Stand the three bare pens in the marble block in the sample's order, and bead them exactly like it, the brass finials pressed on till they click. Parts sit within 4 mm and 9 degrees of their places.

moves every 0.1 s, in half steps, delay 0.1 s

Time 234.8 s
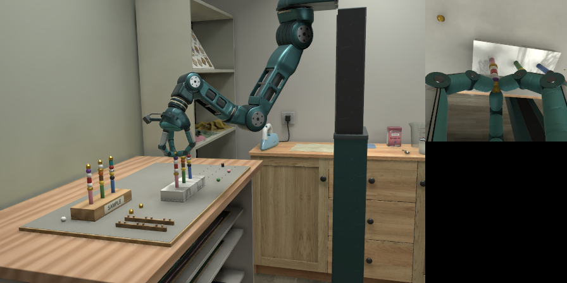C509 R468564575496600508563496578010t500487635i511507637m488507635e533538610

Rt500498500i502501499m498501500
Rt500494500i505503499m495503500
Rt500494501i506503501m494503501
Rt500495501
hold
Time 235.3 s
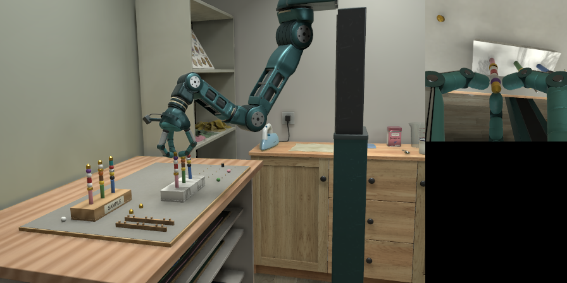C509 R468564575496600508563496578022t500480636i517510636m483510636e533538610

hold
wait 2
R500486500
R500470500
R500464500
R502468500
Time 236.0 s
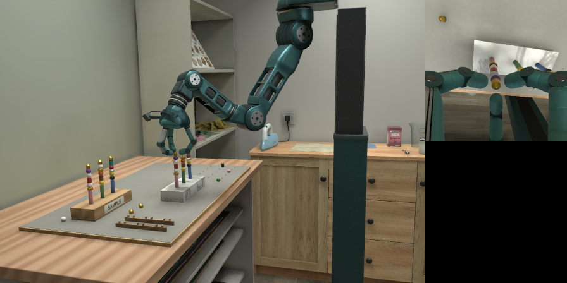C509 R468561575496600508563496578025t500479636i518510636m482511636e532537610

R500480500
R500492500
hold
hold
B500500502
B500500506
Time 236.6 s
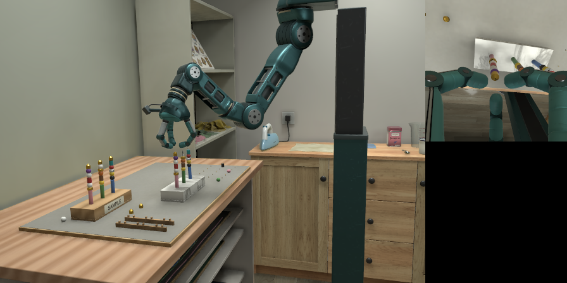C509 R468557575496600508563496578025t500479636i518510636m482511636e530536609

B500500513
B500500521
B500500528
R502500498 B500500535
B500500541
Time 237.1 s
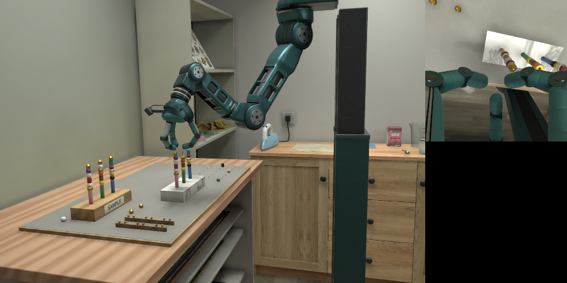C509 R472557566496600508557496582025t500479636i518510636m482511636e531536605

B500500547
B500500552
B500500558
R500500498 B500500563
B500500568
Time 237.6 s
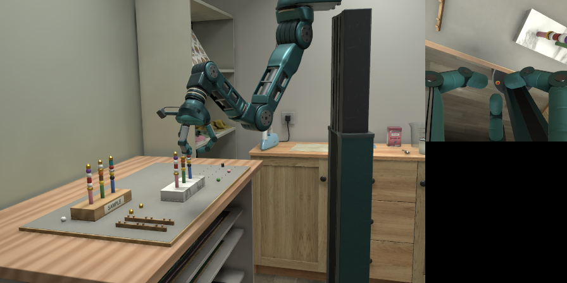C509 R486557544494600507541496591025t500479636i518511636m482511636e536536594

B500500572
R502500500 B500500575
B500500579
B500500581
B500500583
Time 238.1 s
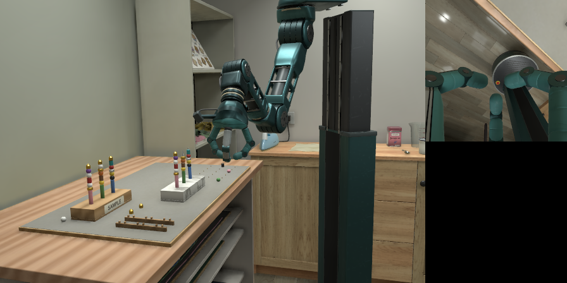C509 R513557517492600505514496599025t500479636i518511636m482511636e547536580

B500500585
B500500586
B500500586
B500500586
B500500585
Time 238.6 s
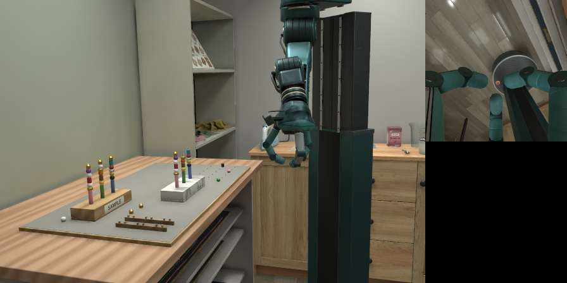C509 R551557497491600502482496598025t500479636i518511636m482511636e563536567

B500500583
B500500582
B500500579
B500500575
B500500572
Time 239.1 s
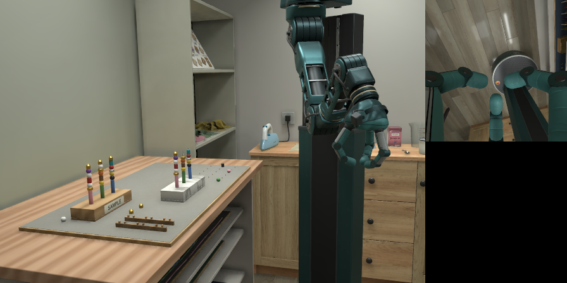C509 R592557490491600500454496589025t500479636i518510636m482511636e583536561

B500500568
B500500563
B500500557
R498500500 B500500552
B500500546
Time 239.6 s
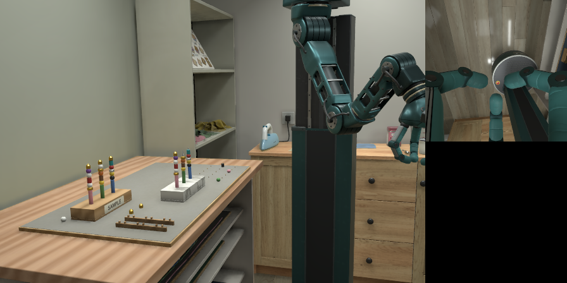C509 R624557494491600498434496575025t500479636i518510636m482511636e599536560

B500500540
B500500533
R498500500 B500500527
B500500520
B500500513
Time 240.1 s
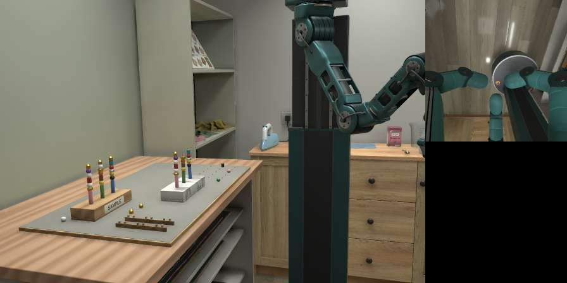C509 R640557499492600496425496566025t500479636i518510636m482511636e608536561

R498500498 B500500506
B503500501
B510500500
B519500500
B528500500
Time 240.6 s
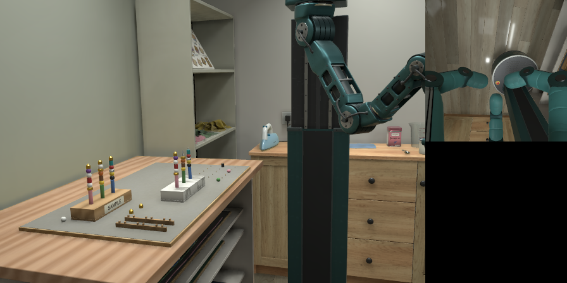C509 R642556497492600496424496565025t500479636i518510636m482511636e609536560

B536500500
B544500500
B550500500
B556500500
B561500500
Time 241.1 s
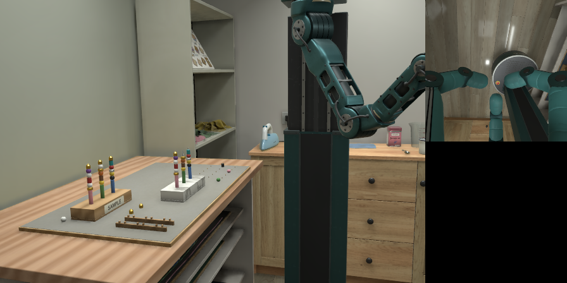C509 R634557476492600496424496565025t500479636i518510636m482511636e603536541

R500500498 B565500501
B568500501
B570500501
B571500501
B572500501
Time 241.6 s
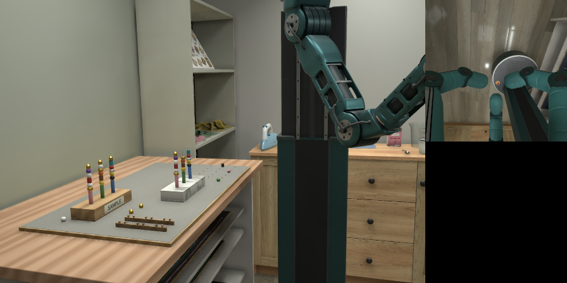C509 R623557442492600496424496564025t500479636i518510636m482511636e592536508

B570500501
B568500500
B564500500
B561500500
B556500501
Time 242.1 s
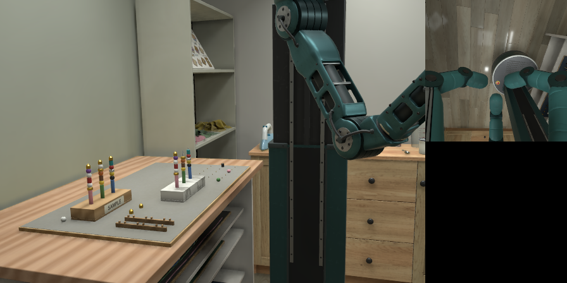C509 R612557407492600496424496564025t500479636i518511636m482511636e580536473

B549500501
B542500501
R501498504 B535500500
B527500500
B519500500
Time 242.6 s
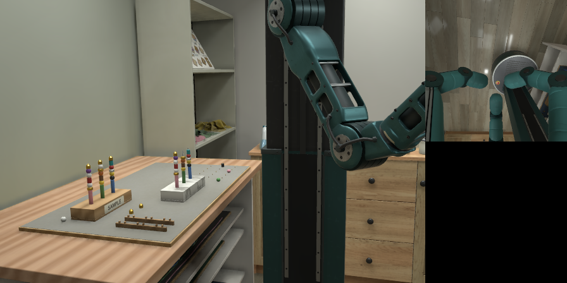C509 R604557385492600496423496564025t500479636i518510636m482511636e572536449

B510500500
B503500497
B499500490
B499500479
R498500500 B500500468
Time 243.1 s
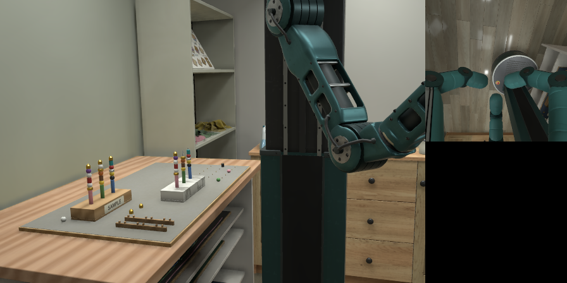C509 R601557381492600496425496566025t500479636i518510636m482511636e570536444

B500500458
B500500448
R498500498 B500500440
R498498502500502500500 B500500433
R498498502 B500500428
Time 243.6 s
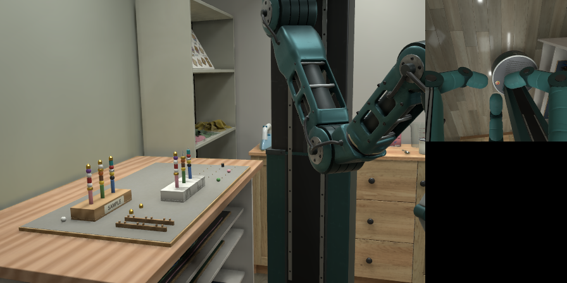C509 R577557374491600498438496578025t500479636i518510636m482511636e559536442

B500500424
B500500421
B500500419
B500500419
B500500422
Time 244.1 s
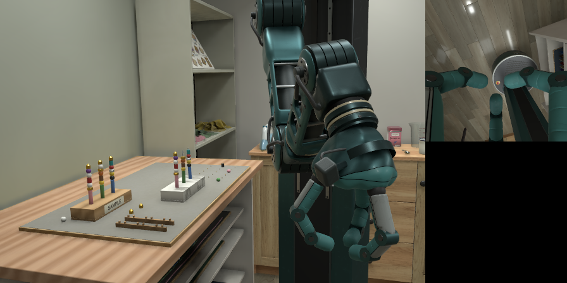C509 R537557373491600501464496593025t500479636i518510636m482511636e540536443

B500500424
B500500429
B500500435
B500500443
B500500452
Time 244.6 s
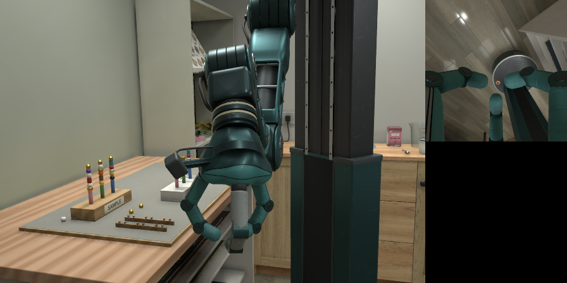C509 R503557383492600503489496599025t500479636i518511636m482511636e523536450

R502500500 B500500461
B500500472
B500500482
R504500497500498500500
hold
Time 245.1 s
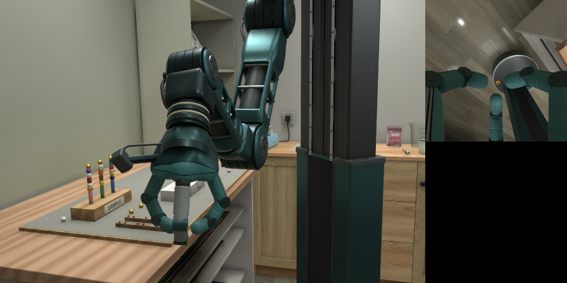C509 R489557389492600504501496600025t500479636i518511636m482511636e515536454

hold
hold
hold
hold
R492490512500504500500
R482480525500508500500
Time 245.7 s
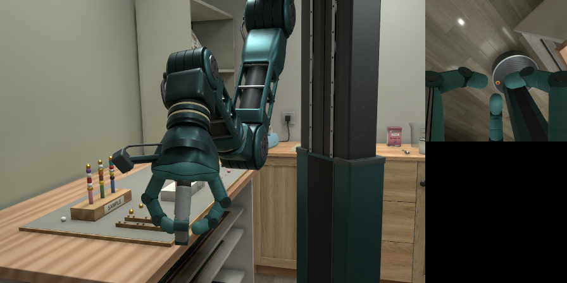C509 R489557389492600504500496600025t500479636i518511636m482511636e515536454

R464478551500514498500
R448484574498518498500
R438490588498520500500
R435494592500520500500
R434498590500520498500
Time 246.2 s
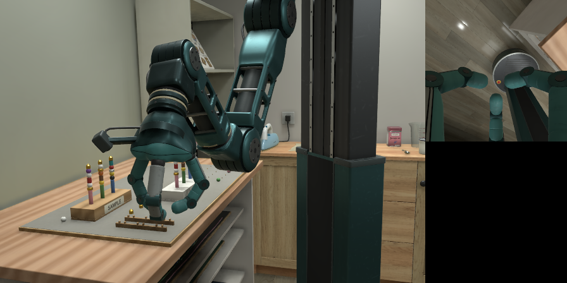C509 R477552406493600503515498599025t500479636i518511636m482511636e510540464

R434502590500522498500
R434504590500522500500
R435506592500522500500
R435508592500524500500
R434508590500524500500
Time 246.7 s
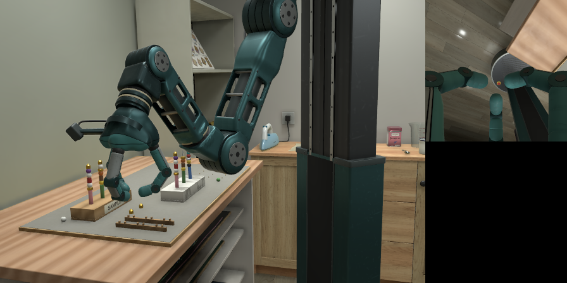C509 R462553428495600503532499595025t500479636i518511636m482511636e505542474

R434508590500522500500
R434510590500522500500
R435510592500524500500
R435510592500524498500
R434512590500524500500
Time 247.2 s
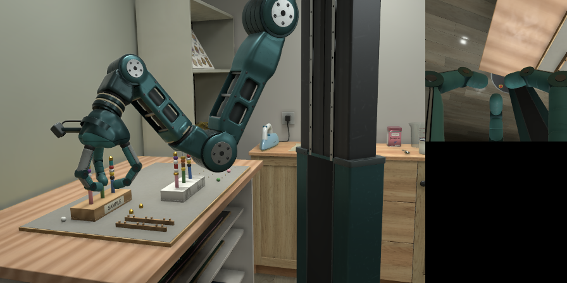C509 R444555453496600503552499585025t500479636i518511636m482511636e499543485

R434512589500524500500
R436514590500524500500
R436514590498524500500
R436516590498524500500
R434514590500522500500
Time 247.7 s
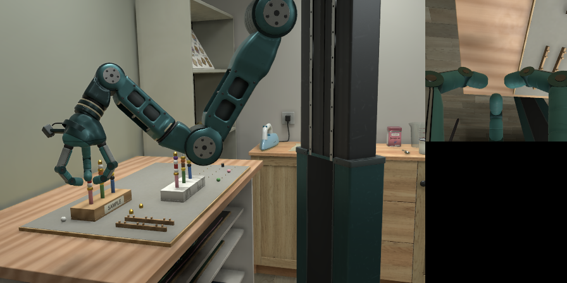C509 R427559478498600502570500572025t500479636i518511636m482511636e492541496

R436516590500522500500
R434518590500522500500
R436520590500522502500
R436520588500522502500
R436522588498520500500
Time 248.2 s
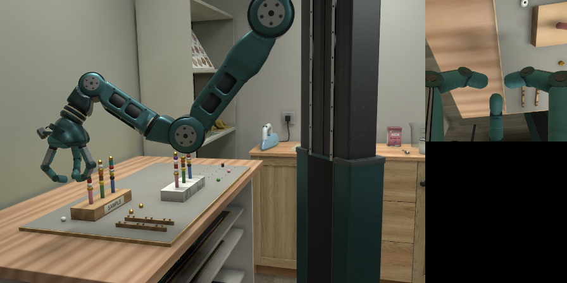C509 R410564502500600501583500556025t500479636i518511636m482511636e483535506

R436526588498520500500
R440532586500520502500
R444534577500520502500
R461532555500516502500
R477528530500510502500
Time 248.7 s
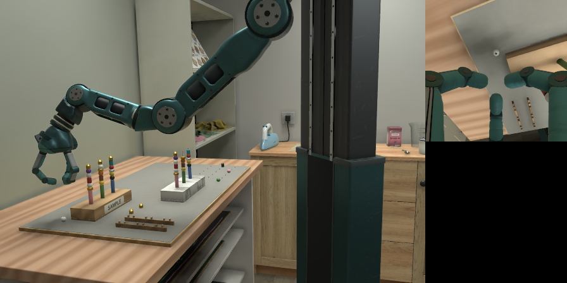C509 R393571525501600500592500539025t500479636i518511636m482511636e473523516

R490518510
hold
hold
hold
hold
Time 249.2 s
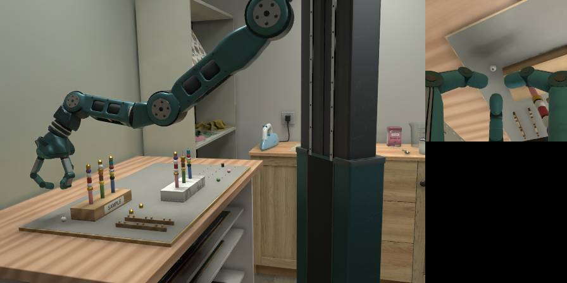C509 R390575529500600500594500535025t500479636i518511636m482511636e471520518

R500510500e500510500
R500526500e498526500
R500538500e498538500
R500538500e498540500
R500528500e500530500
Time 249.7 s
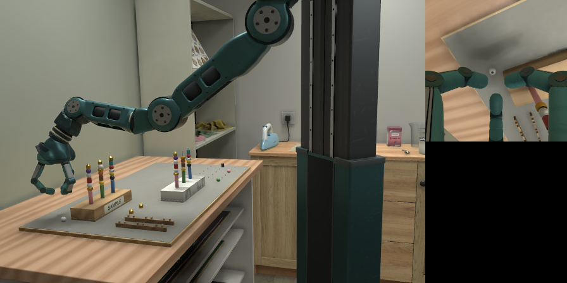C509 R390580529500600500594500535025t500479636i518511636m482511636e471525518

R500512500e500514500
Re498502500
hold
hold
hold
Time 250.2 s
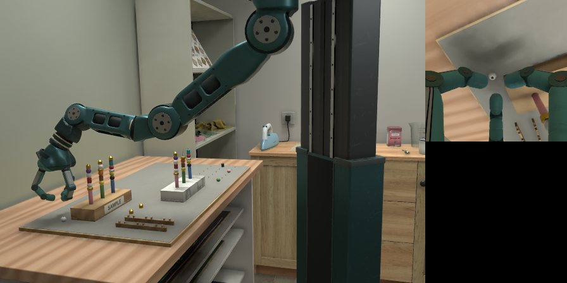C509 R390584529500600500594500535025t500479636i518511636m482511636e471529518

R503514493
R506528489
R511542484500502498500
R513550482
R509550484
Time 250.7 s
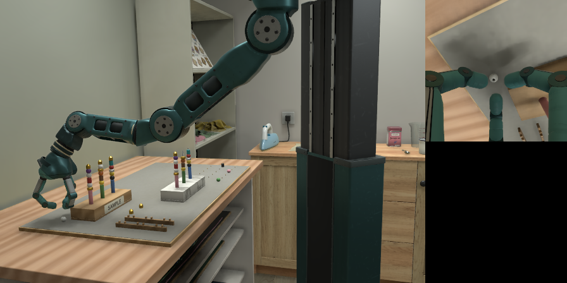C509 R392590527501600500594499534025t500479636i518511636m482511636e472531517

R506544489
R503532495
R502518498
R500506500
hold
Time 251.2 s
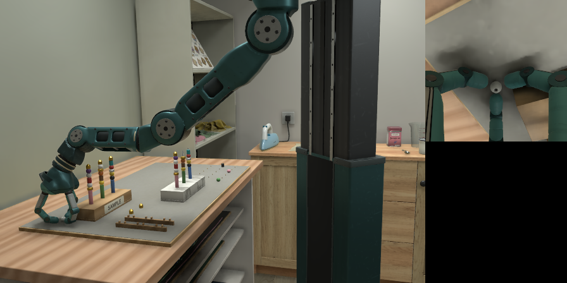C509 R393599525501600500594500534025t500479636i518510636m482511636e473532516

hold
Rt500503500i498499500m502499500
Rt500505500i496498500m504498500
hold
Rt500504500i496498500m504498500
Rt500503500i496498500m504498500
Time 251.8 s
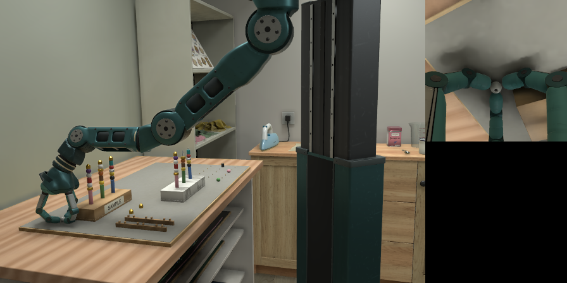C509 R393599525500600500594500534017t500484636i515509636m485509636e473532516

Rt500503500i496498500m504498500
Rt500503500i496498500m504498500
Rt500499500i499500500m501500500
Rt500501499i497498498m503498498
Rt500503497i495497495m505497495
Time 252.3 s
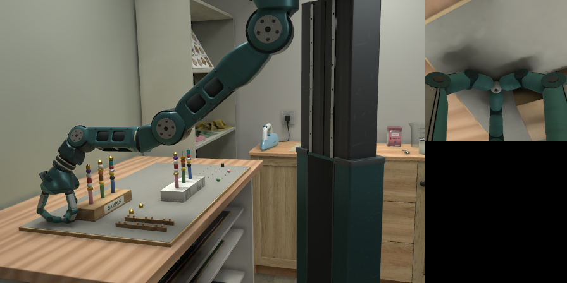C509 R393599525500600500594500534012t500486636i513507637m488507637e473532516

Rt500504497i494496495m506496495
Rt500505497
Rt500504498i495497497m505497497
hold
hold
hold
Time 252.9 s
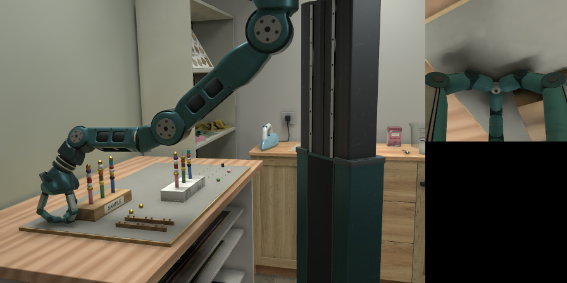C509 R393599525501600500594500534010t500487635i511507635m489507635e473532516

hold
R498502500
hold
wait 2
R500498500
R500484500e500484500
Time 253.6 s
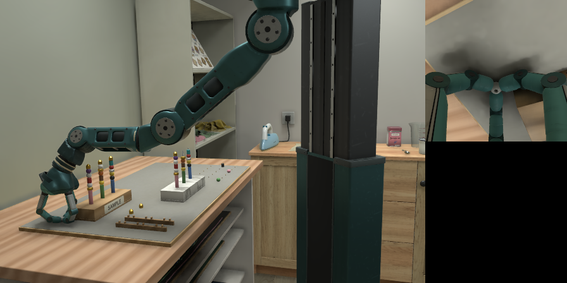C509 R393599525500600500594500534010t500487635i511507635m489507635e473532516

R500468500e500466500
R500458500e500456500
R502464500e500462500
R502480500e500478500
R500494500
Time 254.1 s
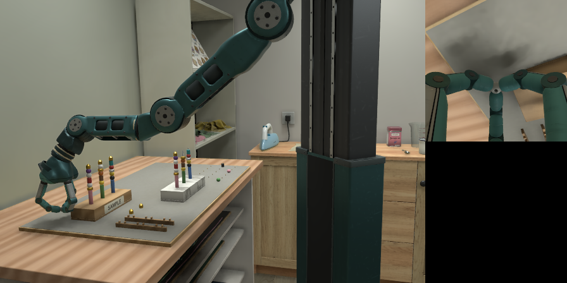C509 R393591525500600500594500534010t500487635i511507635m489507635e473524516

hold
hold
hold
hold
R500492500
R500482500
